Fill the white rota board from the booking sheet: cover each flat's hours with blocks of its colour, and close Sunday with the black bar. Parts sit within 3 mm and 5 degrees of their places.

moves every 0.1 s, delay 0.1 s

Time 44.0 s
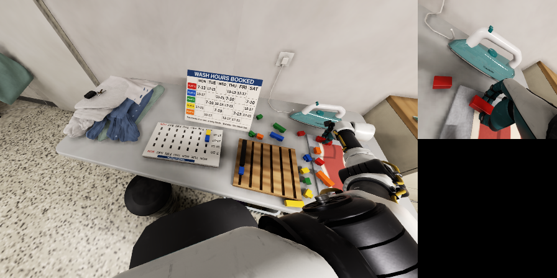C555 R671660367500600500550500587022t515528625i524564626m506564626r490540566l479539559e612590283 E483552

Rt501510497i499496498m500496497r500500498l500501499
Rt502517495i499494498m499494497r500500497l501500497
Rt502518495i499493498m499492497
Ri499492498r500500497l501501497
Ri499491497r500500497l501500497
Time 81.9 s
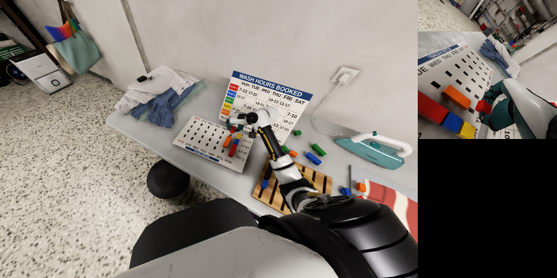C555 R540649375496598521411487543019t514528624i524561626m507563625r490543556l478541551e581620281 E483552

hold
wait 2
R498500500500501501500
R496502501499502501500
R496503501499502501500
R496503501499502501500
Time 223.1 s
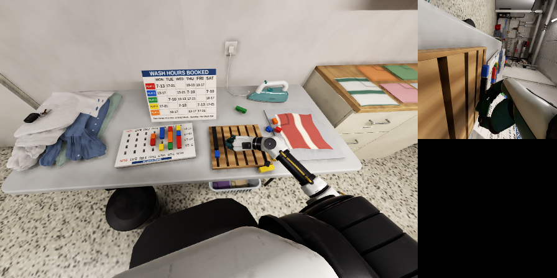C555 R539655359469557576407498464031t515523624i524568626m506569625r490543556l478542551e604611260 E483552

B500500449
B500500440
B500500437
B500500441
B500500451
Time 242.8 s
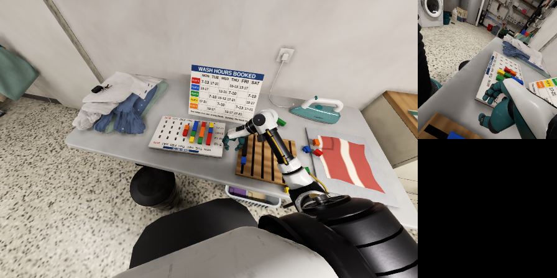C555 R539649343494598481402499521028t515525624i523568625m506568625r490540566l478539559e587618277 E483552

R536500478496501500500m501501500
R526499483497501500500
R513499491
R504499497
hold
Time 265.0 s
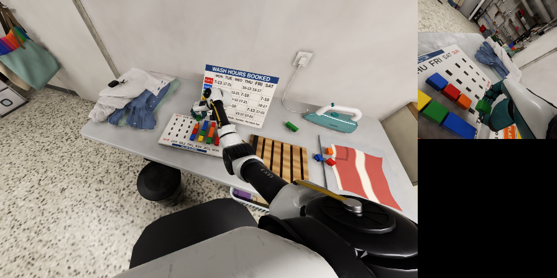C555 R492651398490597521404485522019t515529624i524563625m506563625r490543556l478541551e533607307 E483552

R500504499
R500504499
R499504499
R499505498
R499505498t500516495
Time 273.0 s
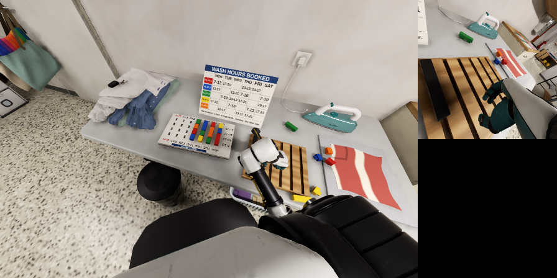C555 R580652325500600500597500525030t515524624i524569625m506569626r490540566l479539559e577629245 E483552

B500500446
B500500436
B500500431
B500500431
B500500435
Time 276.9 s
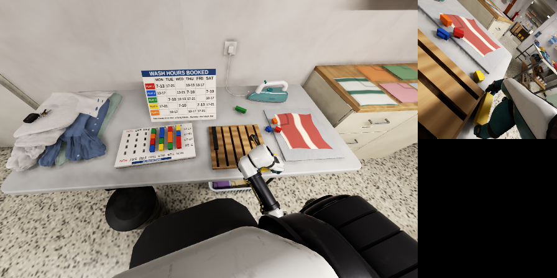C555 R581663325500600500597500524074t515503624i524592625m506591625r490540566l479539559e574630242 E483552

Ri500494500
Rt500506500i500497500m500497500
Rt501515500i499496500m500493499r500500498l500500498
Rt502522500i499493501m500491499r500500497
Rt502520500i499492501l501500497
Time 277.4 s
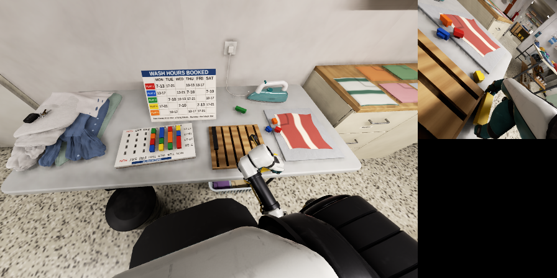C555 R581663325500600500597500524072t515503624i524590625m506590626r490540565l479539559e574630242 E483552

R499496500i499490500m500490499r500500497
R499485500r500500497l501501498
R498473504500499500500l500500498
R493465517498495500500t500519499i500490500r500500497l500500498
R487465531497491500500
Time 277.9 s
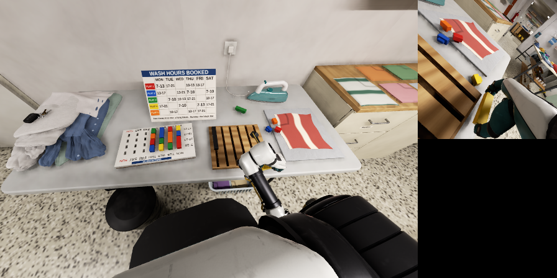C555 R581658325500600500597500524071t515504625i523590625m506590625r490540561l479540555e575629243 E483552

R482474545496487500500r500501497l500501498
R479486553495484499500
R478495556495483499500
R478498556496483498500r499501498l500501498
R478500555496483498500
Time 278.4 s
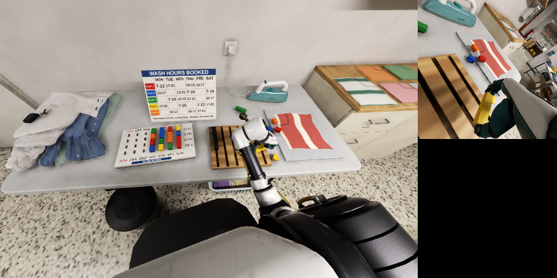C555 R572648349502600492588502547071t515504624i524590625m507590625r490541558l479540553e564631266 E483552

R479500552496484498500
R482500544497486499500t501519499m499490499r500502499
R487500533498490499500
R493500517500494499500
R497499505
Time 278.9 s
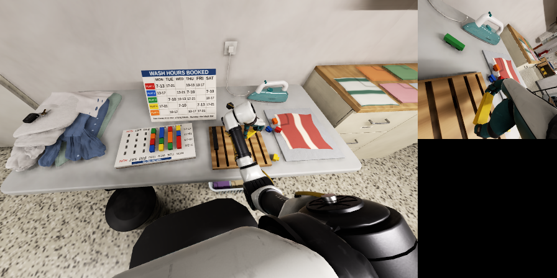C555 R563649370507599487575504566071t515504624i524590625m506590625r490543556l478541551e552626284 E483552

hold
hold
hold
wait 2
R500498498
hold
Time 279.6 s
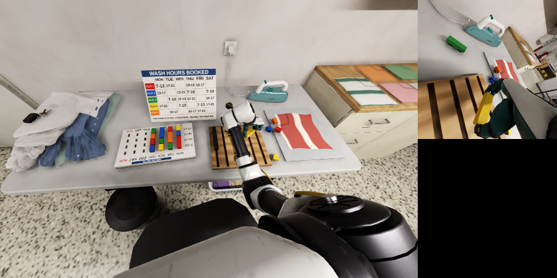C555 R563649371507599488574503567071t515504624i524590625m506590625r490543556l478541551e551626285 E483552

hold
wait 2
B500500505
B500500514
B500500525
B500500535
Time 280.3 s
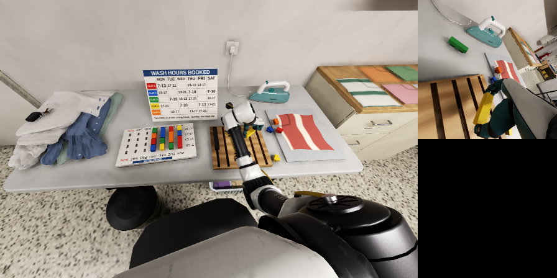C555 R563649371507599488574503567071t515504624i524590625m506590625r490543556l478541551e551626285 E483552

B500500544
B500500552
B500500560
B500500567
B500500573
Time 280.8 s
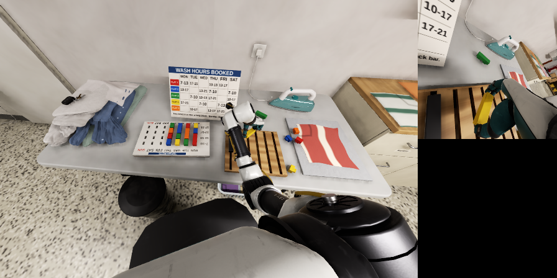C555 R563649371507599488574503567071t515504624i524590625m506590625r490543556l478541551e551626285 E483552

B500500577
B500500580
B500500581
B500500583
B500500581
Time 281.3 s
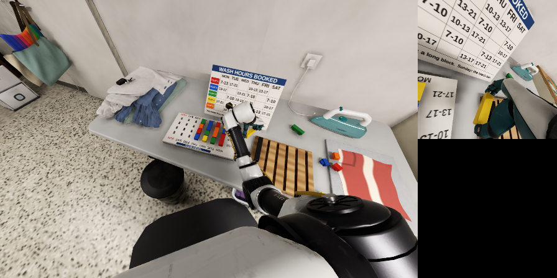C555 R563649371507599488574503567071t515504624i524590625m506590625r490543556l478541551e551626284 E483552

B500500580
B500500577
B500500573
B500500568
B500500561
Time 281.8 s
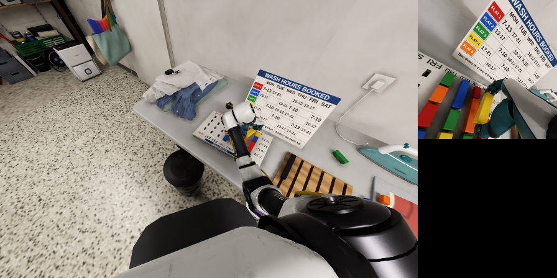C555 R563649371507599488574503567071t515504624i524590625m506590625r490543556l478541551e551626284 E483552

B500500553
B500500544
B500500535
B500500526
B500500516
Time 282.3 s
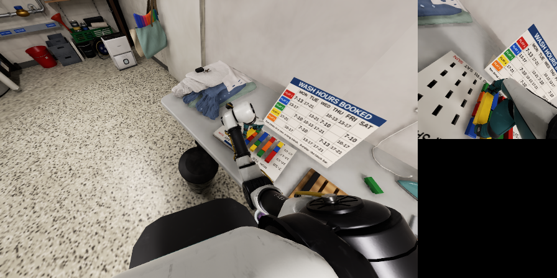C555 R563649371507599488574503567071t515504624i524590625m506590625r490543556l478541551e551626284 E483552

hold
hold
B500500500
R498499499
R496500500
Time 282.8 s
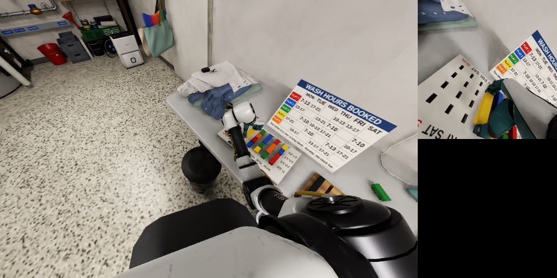C555 R563649371507599488574503567071t515504624i524590625m506590625r490543556l478541551e551626284 E483552

R494500501499499501500
R493500501
R494500501
R494501500
R496502500500500501500
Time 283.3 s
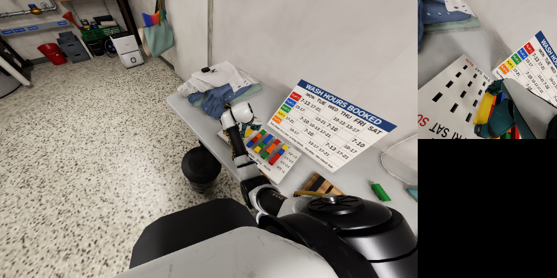C555 R561650371507599487574504567071t515504624i524590625m506590625r490543556l478541551e549626285 E483552

R498503500
R499504500
R500504499t502519499i498491500
R499504498
R499504498
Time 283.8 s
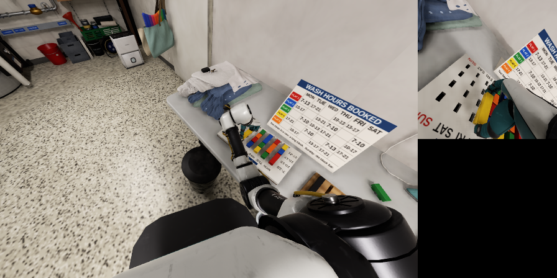C555 R560653372506599486574505567071t515504624i523590625m506590625r490543556l478541551e549626285 E483552

R499505499
R500505499
R499505499
R499504498
R499504498
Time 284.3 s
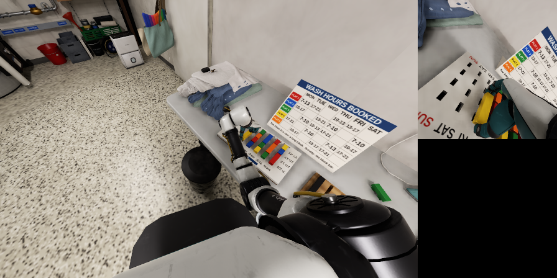C555 R560656372506599486574505567071t516504624i523590625m506590625r490543556l478541551e549626284 E483552

R500503499500499500500t499519499i500490500m501490499
R500502500501499499500
R499501502503499499500
R499501501505499501500
R500501498508499504500
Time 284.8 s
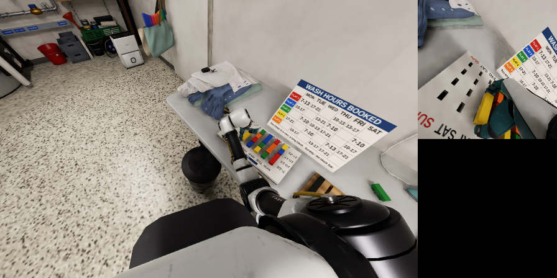C555 R560658372507599489573503568071t514503624i523589625m506589625r490543556l478541551e549627283 E483552

R502501496509500506500i500492500m500492500
R502501495507501505500
R501501496503501503500
R500503498
R500504499500500501500
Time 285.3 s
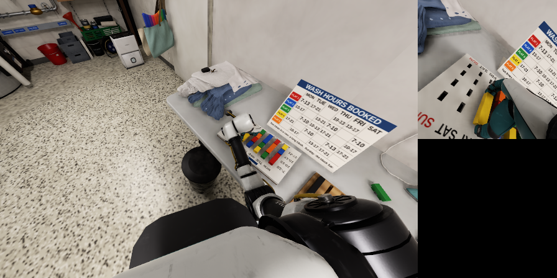C555 R560659371500600499573501568071t514504624i524590625m507590626r490543556l478541551e552629277 E483552

R500503499
hold
hold
R500499499t501510500i499496500m500495500
R500498499t499500500i499500500m500499500
Rt500498500i500502500m500502500
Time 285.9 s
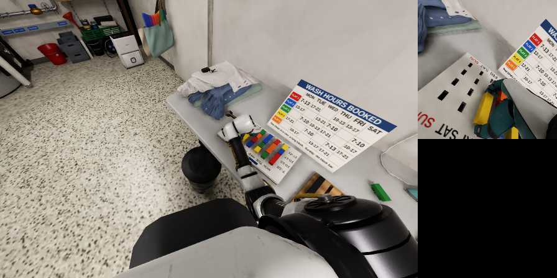C555 R560660371499600499573502568071t515504624i524589625m507590626r490543556l478541551e553629277 E483552

R500496499t500496500i500504500m500504500
R500486499t500494500i500507500m500507500r500499502l500499501
R502476499500498500500i500505500m500505500r500496503l500498505
R511472499499492501500t500498500r500499505
R522476498498486501500t500501500r500499503
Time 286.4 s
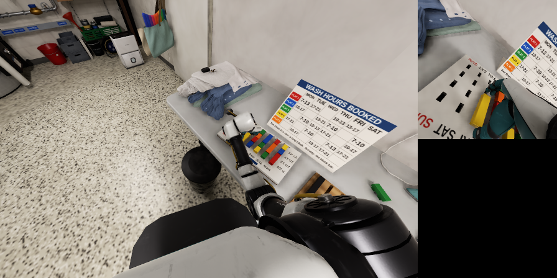C555 R561657371499600498573502568083t515497624i524595625m507595626r490542557l478541551e554629278 E483552

R529484498497481502500r500501505l501500502
R529491498497480502500r500499505l501500502
R528496497497480502500
R528497497497480502500r500500502l500500502
R528499498497480501500r500500501l500500502
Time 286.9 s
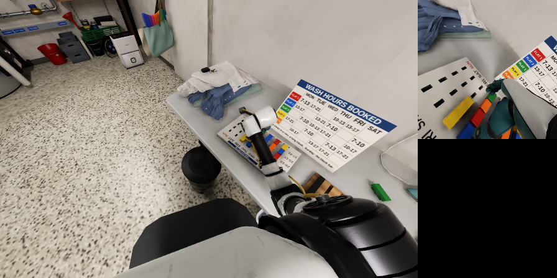C555 R573650371497600493549507587084t515497624i524596625m507596626r490540565l479539557e577624277 E483552

R528500498497480501500r500500501
R527501498497481501500
R526500498497482501500
R522500499498484501500
R517499499498488501500
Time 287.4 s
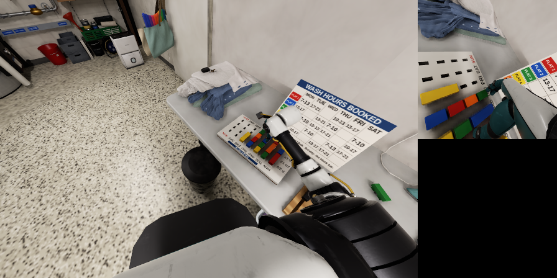C555 R587651370499599487517513598084t515497624i524596625m507596626r490540566l478539559e601610274 E483552

R509499499499493500500
R503498499
hold
hold
hold
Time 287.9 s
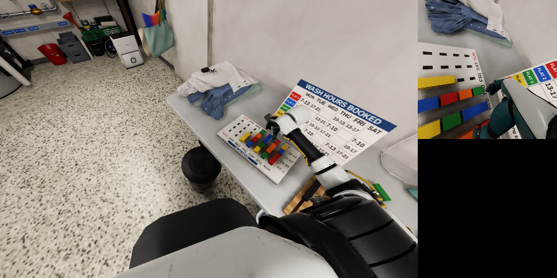C555 R592651370501599485506515599084t515497624i524596625m507596626r490540566l478539559e607603274 E483552

hold
hold
R499499500
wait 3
B500500498
B500500490
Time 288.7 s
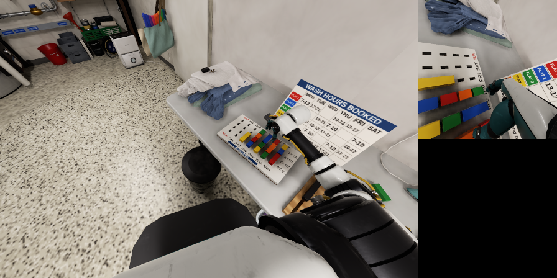C555 R592651370501599485506515599084t515497624i524596625m507596626r490540566l478539559e607604274 E483552

B500500480
R499498499 B500500469
B500500459
B500500449
B500500441
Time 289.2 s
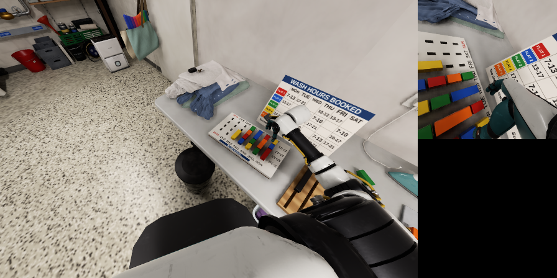C555 R592651370501599485506515599084t515497624i524596625m507596626r490540566l478539559e606604276 E483552

B500500433
B500500428
B500500423
B500500420
B500500419
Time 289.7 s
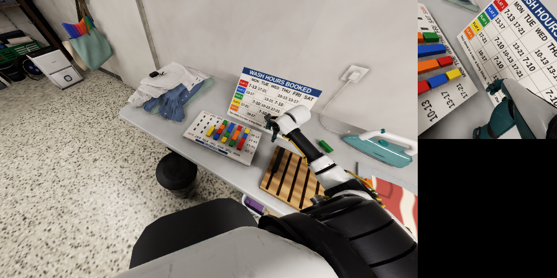C555 R592651370501599485506515599084t515497624i524596625m507596626r490540566l478539559e606604277 E483552

B500500419
B500500421
B500500423
B500500427
B500500434
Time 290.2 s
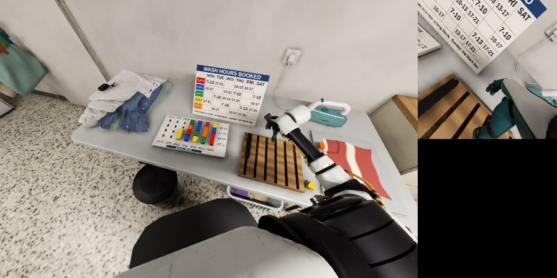C555 R592651370500599485506515599084t515497624i524596625m507596626r490540566l478539559e606604276 E483552

B500500441
B500500450
B500500459
B500500469
B500500479
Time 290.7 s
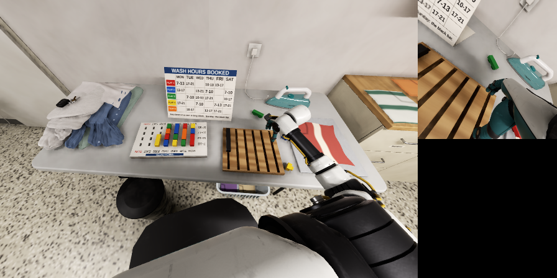C555 R592651370500599485506515599084t515497624i524596625m507596626r490540566l478539559e606604275 E483552

B500500490
hold
hold
R510498506501499500500
R522497513503498500500
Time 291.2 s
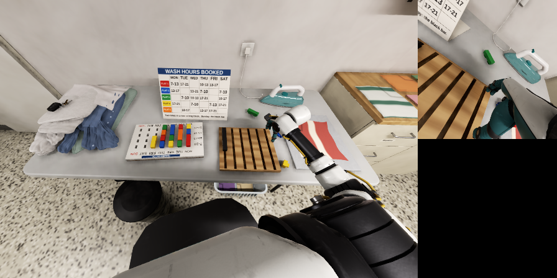C555 R592651370501599485506515599084t515497624i524596625m507596626r490540566l478539559e607604274 E483552

R535496522505497500500
R543496527506496500500
R547495529506496500500
R547495529506496500500
R543495527506496500500
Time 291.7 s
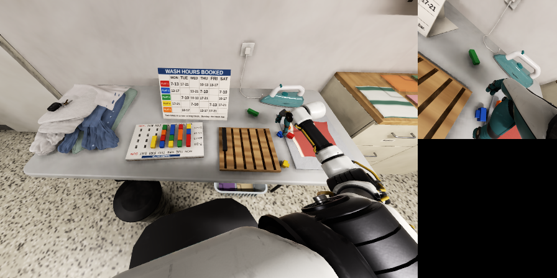C555 R611650383500600493500507600084t515497624i524596625m507596626r490540566l478539559e608599280 E483552

R537496523505496500500
R529496518504497500500
R520497512503498500500
R510497506
hold
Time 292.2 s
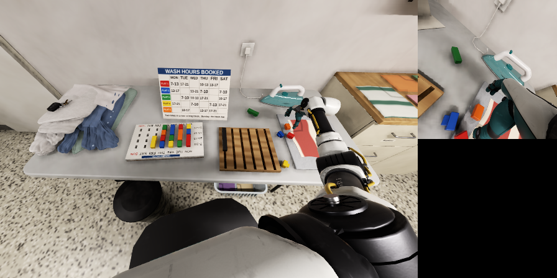C555 R627649393500600499495501600084t515497624i524596625m507596626r490540566l478539559e602595293 E483552

hold
hold
hold
R499498498
R499497497
hold
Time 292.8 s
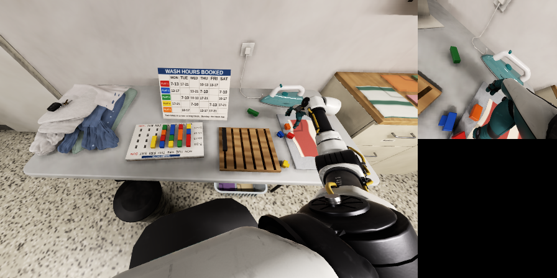C555 R627649393500600500495500600084t515497624i524596625m507596626r490540566l478539559e602595294 E483552

hold
hold
R500507497t500508500i500492500m499495499
R500516497t500514500i500486500m499489499
R499521498t500513500i500487500m500488500
R499519499t500512500i500488500m500488500
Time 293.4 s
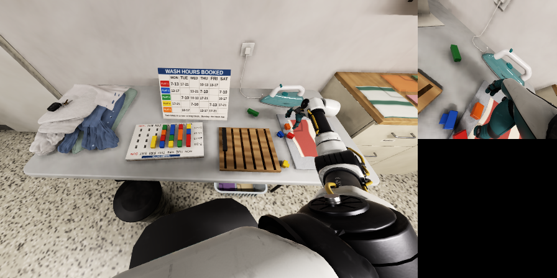C555 R627652393500600500495500600071t515504624i524589625m506591625r490540566l478539559e601596294 E483552

R499515499t500505500i500494500m500494500
R499511498t500503500i500496500m500495500
R499505498t500499500i500499500m500499500
Rt500506500i500497500m500497500r500500499l501500499
Rt500502500i500499500m500499500r499500500l501500500
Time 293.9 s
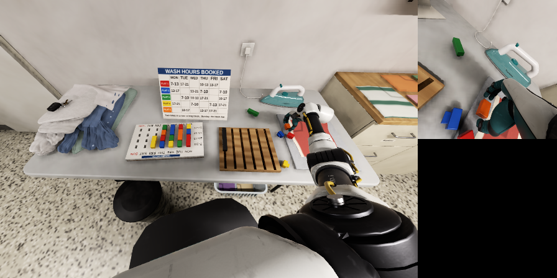C555 R627660393500600500495500600049t515514624i524578625m506580625r490540566l478539559e597597297 E483552

Rt501509499i500496499m500496499r500500498l500500499
Rt500499500i500501500m500499500r500500501l500500501
Rt500504500i500496500m500496500
Rm500496501r500500501
hold
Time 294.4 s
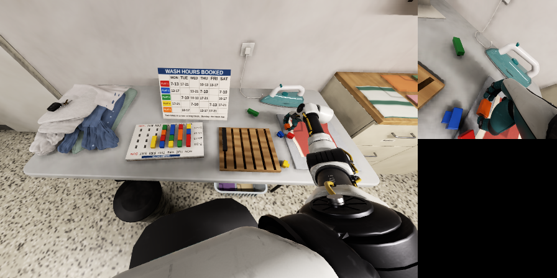C555 R627660393500600500495500600042t515519624i524575625m506577625r490540566l479539559e597597297 E483552

Rt500503500i500496500m500496500
Rt500503500m500495500
Rt500504500i500496500m500495500
Rt500499500i500501500m501500500
Rt500506499i500498500m500498499r500500499l500500499
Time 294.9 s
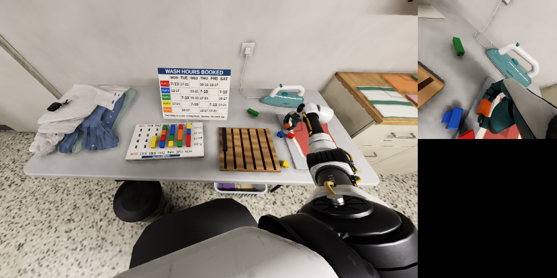C555 R627660393500600500495500600033t515522624i524570625m506570626r490540566l479539560e597597297 E483552

Rt501513497i499495499m500495498r500500497l500500497
Rt501518496i499492499m499492498l501500497
Rm499492497r500500497
R499496498i499491498m499491497r500500497l501501498
R499487498t501516496m500491497l501501498
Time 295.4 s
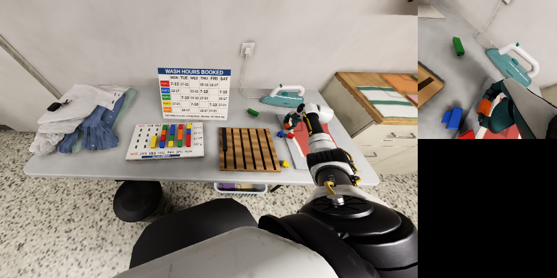C555 R627660393500600500495500600031t515524624i523570625m506570625r490540563l479539557e597597297 E483552

R498477498r500500497l500500498
R492470498500502500500r500500497l500500498
R485470498500505501500
R477477498500508502500r500501497l500501498
R473484499499510502500
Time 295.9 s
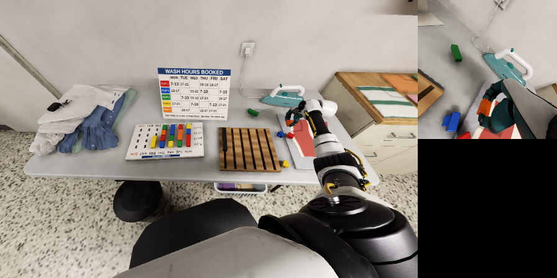C555 R625651393500600500498500600031t515524624i523570625m506570625r490540559l479540553e601597292 E483552

R468491499499512502500
R464494500499513502500r500501499l500501499
R459498499499515503500
R455499499499516504500
R451500499499518504500r499501499
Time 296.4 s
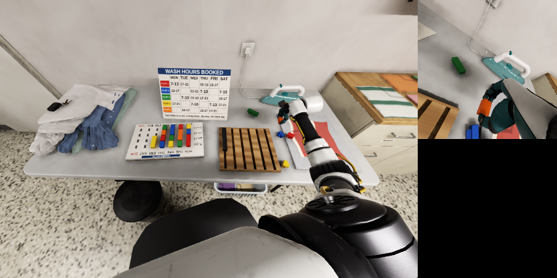C555 R609647392496600499518502598031t515524624i523570625m506570625r490541557l478541552e599603289 E483552

R450500499499518503500
R450500499499518503500
R450501499499518504500
R450501499499519504500
R452501499500518504500
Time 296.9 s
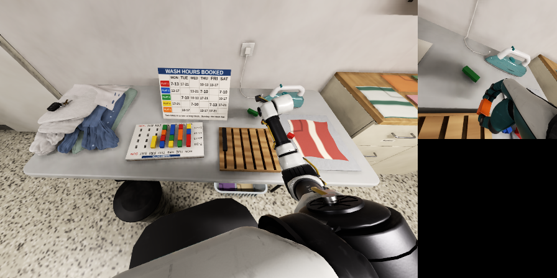C555 R585648392489599500547505588031t515524624i523570625m506570625r490542556l478542551e580615291 E483552

R459500499500515503500
R469499499500511502500
R483499499500506501500
hold
R499499499
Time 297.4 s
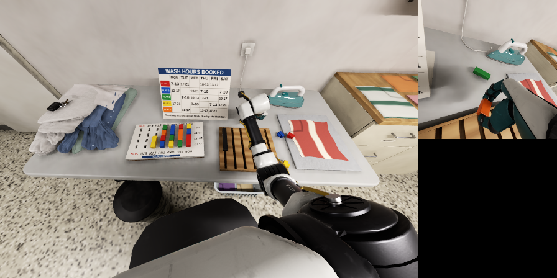C555 R568649392485599503566508575031t515524624i523570625m506570625r490542556l478542551e563619294 E483552

hold
hold
hold
hold
R500499499
hold
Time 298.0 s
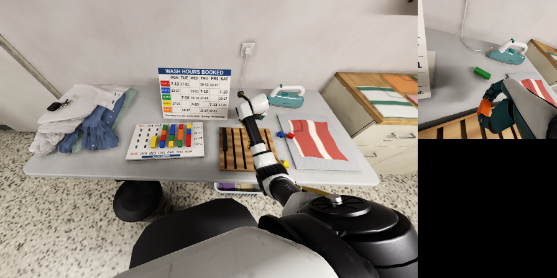C555 R567649392484599503566508575031t515524624i523570625m506570625r490542556l478542551e562619294 E483552

hold
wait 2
B500500505
B500500515
B500500527
B500500538
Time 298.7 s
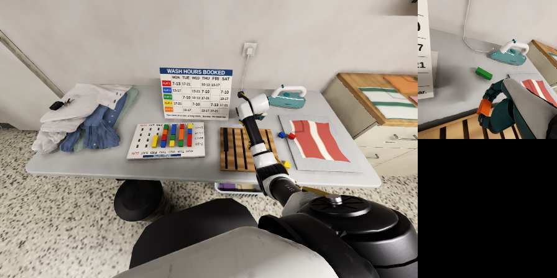C555 R567649392484599503566508575031t515524624i523570625m506570625r490542556l478542551e562619294 E483552

B500500548
B500500557
B500500566
B500500571
B500500576
